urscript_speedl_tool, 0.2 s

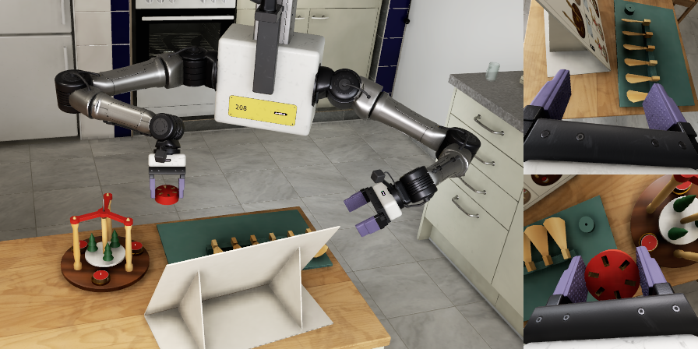R -170 913 1460, 8 86 -51, -99 0 -14, 61. L 316 889 1378, -83 55 -12, -17 -4 98, 94. Base. Camera 1101, 4 50 87, 100 -9 0

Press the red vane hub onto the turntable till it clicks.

speedl(in_tool([0.123, 0.198, -0.042, -0.28, -0.01, 0.47]), a=5) # right
rq_move(114) # right
speedl(in_tool([0.000, 0.000, 0.000, 0.00, 0.00, 0.00]), a=5) # left
rq_move(0) # left
set_base([0.000, 0.000, 0.00])
